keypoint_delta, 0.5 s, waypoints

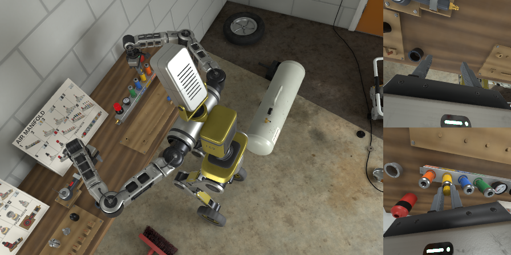R -447 1298 1149, 0 100 0, -9 0 -100, 16. L -606 1278 557, 0 100 0, 46 0 89, 70. Base. Camera 2234, -10 86 50, 99 12 0

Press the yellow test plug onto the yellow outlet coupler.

R501497499500500515498500485 L500499500500500500500500500 B500500500
